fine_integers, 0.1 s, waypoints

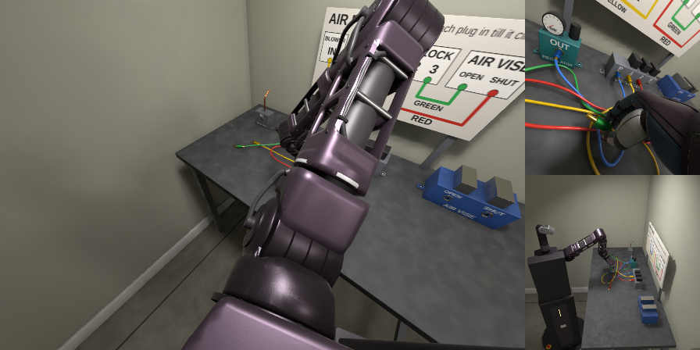R 89 -563 77, 14 -8 -99, -77 -64 -6, 9, tips 12 27 104, 20 50 105, 5 48 105, -9 36 47, -19 35 43. Base. Head -71 48. Camera 75 -78 532, 22 -63 -74, -95 -32 0
8939,-56304,7710,28236,-13295,2448,889,1192,2747,10397,2026,4996,10483,489,4797,10508,-892,3571,4671,-1850,3509,4296,0,0,0,-12407,8346

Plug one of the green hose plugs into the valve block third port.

5364,-55706,7576,26931,-15601,2485,0,1469,4440,9815,1829,4238,10186,491,4020,10074,-813,3504,4709,-1806,3464,4302,53,2,0,-12349,8347
